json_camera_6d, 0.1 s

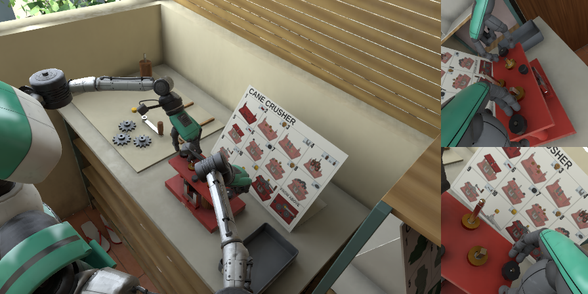R 22 133 906, -10 72 68, 68 -45 58, 44, tips 15 17 125, 23 77 125, 6 77 125, -10 40 66, -22 40 60. L -118 18 1008, -11 72 68, -78 -49 39, 44, tips 15 -17 124, 23 -76 126, 6 -76 125, -10 -40 66, -21 -39 60. Base. Camera 846, 9 -72 -68
{"right": {"position": [0.022, 0.133, 0.906], "rotation": [-0.723, -0.525, 0.450, 0.684, -0.446, 0.577], "gripper": 0.044, "thumb": [0.015, 0.017, 0.125], "index": [0.023, 0.077, 0.125], "middle": [0.006, 0.077, 0.125], "ring": [-0.010, 0.040, 0.066], "little": [-0.022, 0.040, 0.060]}, "left": {"position": [-0.118, 0.018, 1.008], "rotation": [-0.618, 0.487, -0.618, -0.778, -0.490, 0.392], "gripper": 0.044, "thumb": [0.015, -0.017, 0.124], "index": [0.023, -0.076, 0.126], "middle": [0.006, -0.076, 0.125], "ring": [-0.010, -0.040, 0.066], "little": [-0.021, -0.039, 0.060]}, "base": [0.000, 0.000, 0.000]}

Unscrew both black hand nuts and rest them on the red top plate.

{"right": {"position": [0.023, 0.132, 0.906], "rotation": [-0.290, -0.673, 0.681, 0.952, -0.132, 0.275], "gripper": 0.044, "thumb": [0.015, 0.017, 0.125], "index": [0.023, 0.077, 0.125], "middle": [0.006, 0.077, 0.125], "ring": [-0.010, 0.040, 0.066], "little": [-0.022, 0.040, 0.059]}, "left": {"position": [-0.117, 0.019, 1.008], "rotation": [-0.924, 0.179, -0.339, -0.367, -0.666, 0.649], "gripper": 0.044, "thumb": [0.015, -0.017, 0.124], "index": [0.023, -0.076, 0.126], "middle": [0.006, -0.076, 0.125], "ring": [-0.010, -0.040, 0.065], "little": [-0.021, -0.039, 0.059]}, "base": [0.000, 0.000, 0.000]}
